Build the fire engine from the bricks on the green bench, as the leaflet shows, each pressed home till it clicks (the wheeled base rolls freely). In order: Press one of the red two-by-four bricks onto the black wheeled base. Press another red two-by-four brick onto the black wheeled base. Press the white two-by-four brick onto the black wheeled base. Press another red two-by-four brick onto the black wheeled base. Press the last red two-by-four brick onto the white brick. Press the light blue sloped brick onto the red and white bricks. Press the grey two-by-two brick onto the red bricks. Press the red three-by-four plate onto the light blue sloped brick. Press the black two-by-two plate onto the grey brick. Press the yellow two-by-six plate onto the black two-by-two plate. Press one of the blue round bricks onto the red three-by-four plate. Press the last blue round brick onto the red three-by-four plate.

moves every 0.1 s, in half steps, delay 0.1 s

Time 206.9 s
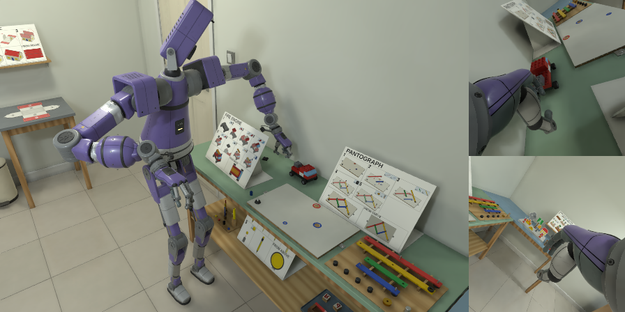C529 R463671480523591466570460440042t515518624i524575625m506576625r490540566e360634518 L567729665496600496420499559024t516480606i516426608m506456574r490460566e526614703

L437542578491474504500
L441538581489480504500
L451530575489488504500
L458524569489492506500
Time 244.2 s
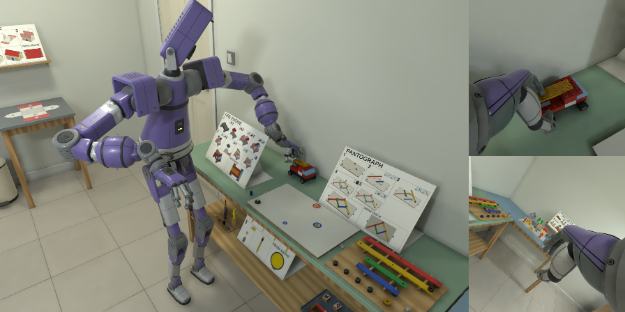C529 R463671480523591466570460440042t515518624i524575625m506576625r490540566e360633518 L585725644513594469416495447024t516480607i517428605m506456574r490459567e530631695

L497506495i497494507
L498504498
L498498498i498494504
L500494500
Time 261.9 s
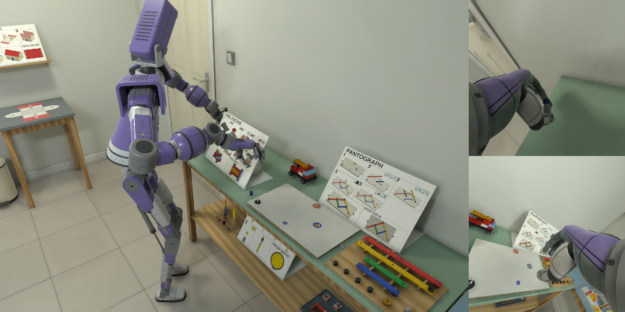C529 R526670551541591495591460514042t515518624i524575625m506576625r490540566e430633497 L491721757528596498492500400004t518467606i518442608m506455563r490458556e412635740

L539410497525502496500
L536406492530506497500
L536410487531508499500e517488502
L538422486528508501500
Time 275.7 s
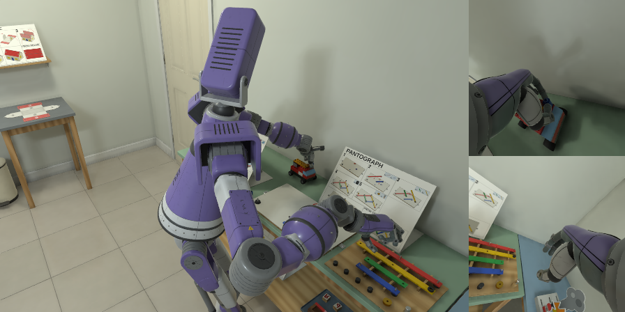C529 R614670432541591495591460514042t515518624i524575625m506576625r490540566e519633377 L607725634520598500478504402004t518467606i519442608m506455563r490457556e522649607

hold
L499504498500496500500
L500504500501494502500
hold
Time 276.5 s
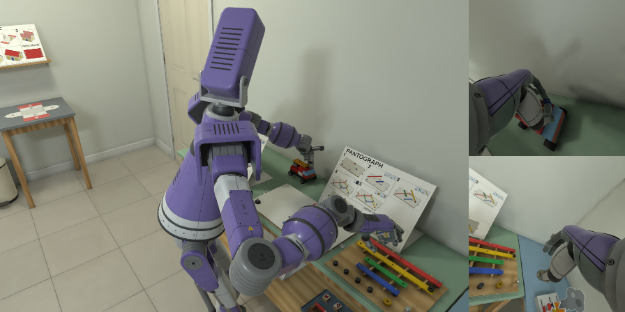C529 R614670432541591495591460514042t515518624i524575625m506576625r490540566e519633377 L607725634520598500479504402004t518467606i519442608m506455563r490457556e522649607

L500500500
L500494500
hold
L499498503
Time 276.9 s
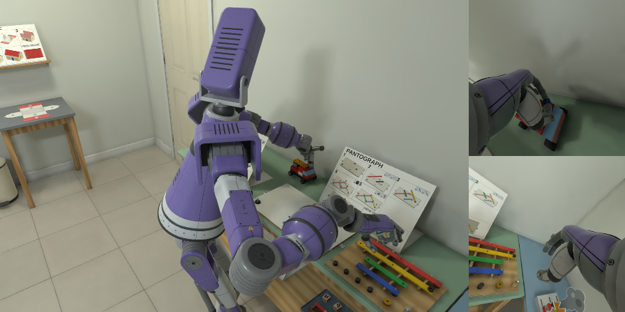C529 R614670432541591495591460514042t515518624i524575625m506576625r490540566e519633377 L607724634520598500479504402004t518467606i519442608m506455563r490457556e522649607

hold
L498502501
L498504501
L500506500
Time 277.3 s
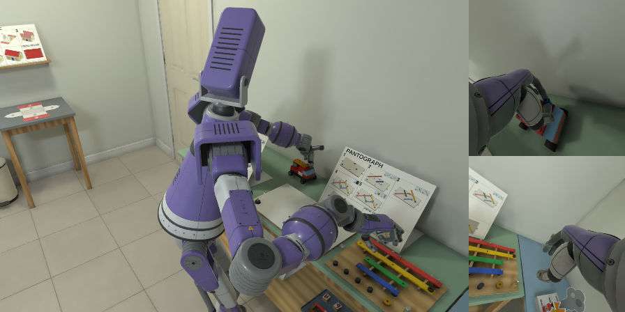C529 R614670432541591495591460514042t515518624i524575625m506576625r490540566e519633377 L607724634520598500479504402004t518467606i519442608m506455563r490457556e522649607

L502506499500498500500
L503504501500496500500
L499504498500496500500
L496504497
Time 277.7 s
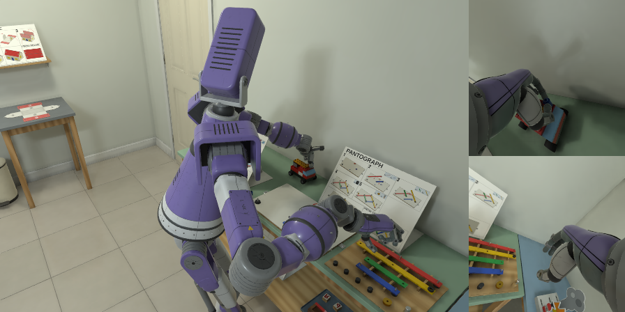C529 R614670432541591495591460514042t515518624i524575625m506576625r490540566e519633377 L607724635520598501481504402004t518467606i519442608m506455563r490457556e523650606

L497504499498506501500
L501504502498512501500e495490507
L500504500500508500500
L497504499
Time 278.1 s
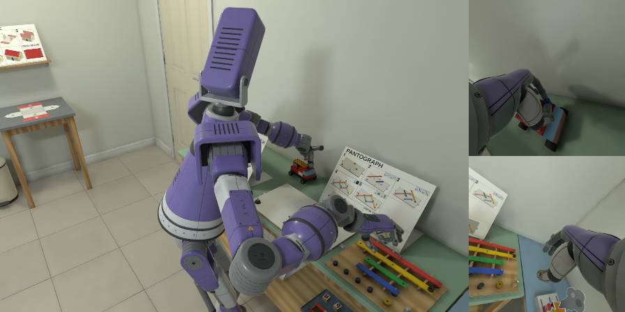C529 R614670432541591495591460514042t515518624i524575625m506576625r490540566e519633377 L607725634520598499476504403004t518467606i519442608m506455563r490457556e522648608

L499504498500496500500
L500504500500494500500
hold
hold
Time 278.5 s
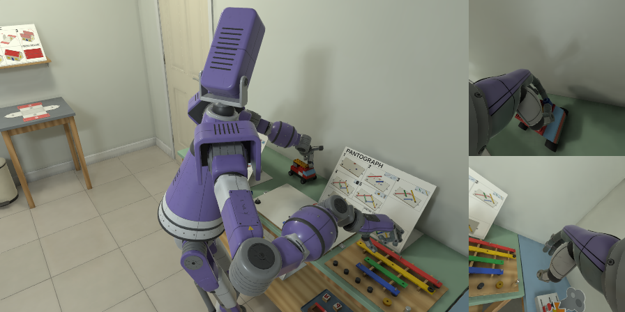C529 R614670432541591495591460514042t515518624i524575625m506576625r490540566e519633377 L607725634520598500478504402004t518467606i519442608m506455563r490457556e522649607

hold
hold
hold
L500498500
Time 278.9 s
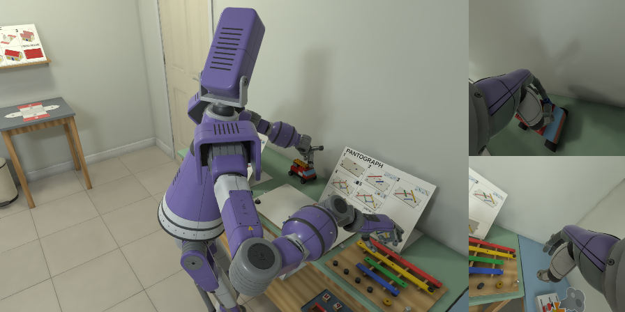C529 R614670432541591495591460514042t515518624i524575625m506576625r490540566e519633377 L607725634520598500478504402004t518467606i519442608m506455563r490457556e522649607

L500494500
L502494499
L503498496
L502502495
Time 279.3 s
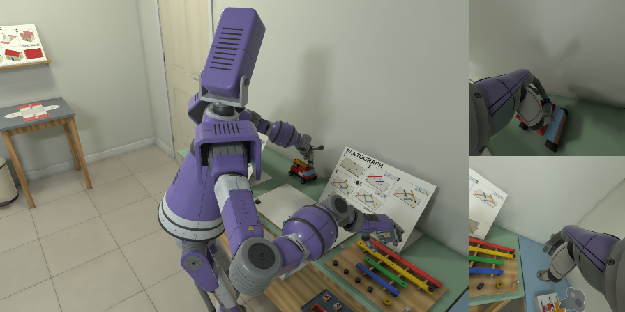C529 R614670432541591495591460514042t515518624i524575625m506576625r490540566e519633377 L607724634520598500478504402004t518467606i519442608m506455563r490457556e522648608

hold
L500504500
L501506502
L503506501500496500500
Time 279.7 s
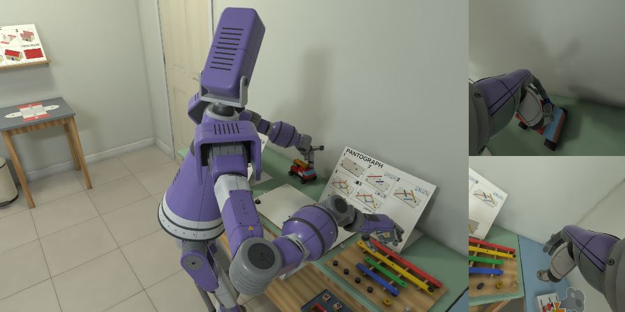C529 R614670432541591495591460514042t515518624i524575625m506576625r490540566e519633377 L607724634520598500478504402004t518467606i519442608m506455563r490457556e522649607

L503504501500494500500
L499504498
L495504498
L497504499500506500500
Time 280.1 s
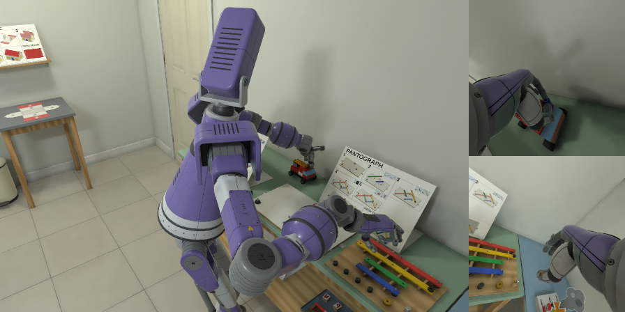C529 R614670432541591495591460514042t515518624i524575625m506576625r490540566e519633377 L607724634520598500481504402004t518467606i519442608m506455563r490457556e523649607

L501504502500512500500
L500504500
L497504499
L499504498498498501500
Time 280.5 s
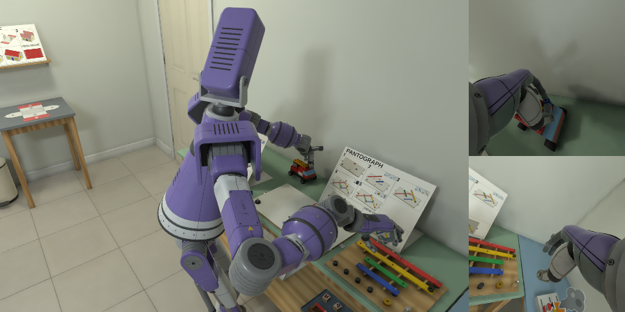C529 R614670432541591495591460514042t515518624i524575625m506576625r490540566e519633377 L607725634520598499476504403004t518467606i519442608m506455563r490457556e522649607

L500504500499494503500
hold
L500504500500498500500
hold
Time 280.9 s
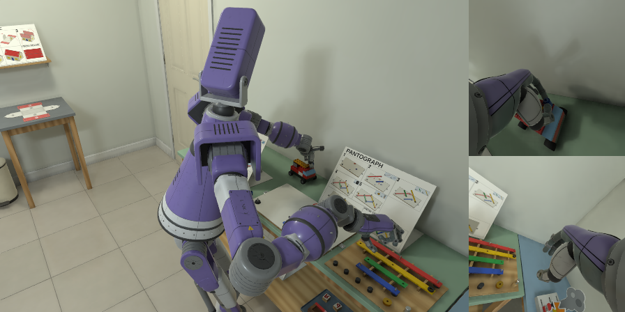C529 R614670432541591495591460514042t515518624i524575625m506576625r490540566e519633377 L607725634519598500478504402004t518467606i519442608m506455563r490457556e523649607

hold
hold
hold
L498508501t500495498i501509495
